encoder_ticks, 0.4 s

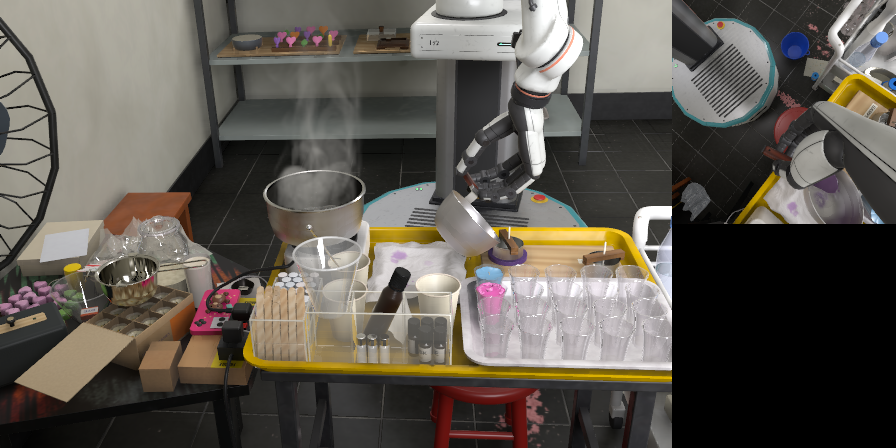R joints -22 50 97 -29 59 -89, 511 82 126, 1 -78 -63, -34 59 -73, 13, tips 22 51 176, 30 85 178, 6 84 177, -18 82 173, -39 82 155. Torso joints 418. Base. Camera 1780 273 661, -84 -31 -44, -32 95 -5
1798,2622,3148,1721,2717,1036,13,22,51,176,30,85,178,6,84,177,-18,82,173,-39,82,155,418,0,0,2048

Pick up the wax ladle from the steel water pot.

1744,2644,3143,1630,2725,1167,0,23,83,163,29,65,170,6,74,172,-17,74,170,-39,82,155,418,0,0,2048
